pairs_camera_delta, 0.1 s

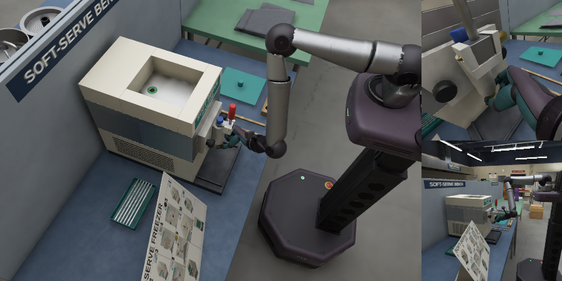R 30 5 1210, -80 40 45, -14 -85 51, 13, tips 15 27 124, 15 65 125, 6 45 63, -10 43 56, -22 41 51. Base. Camera 1188, 4 -55 -83

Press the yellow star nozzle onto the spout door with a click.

position x=+0 y=+0 z=+0 rotation rx=-0.1 ry=-0.3 rz=+0.1 grip=-12 thumb thumb_x=+2 thumb_y=+3 thumb_z=-1 index index_x=+1 index_y=-3 index_z=-1 middle middle_x=+0 middle_y=+0 middle_z=+0 ring ring_x=+0 ring_y=+0 ring_z=+0 little little_x=+1 little_y=-1 little_z=+1 | base forward=+0 left=+0 turn_left=+0.0
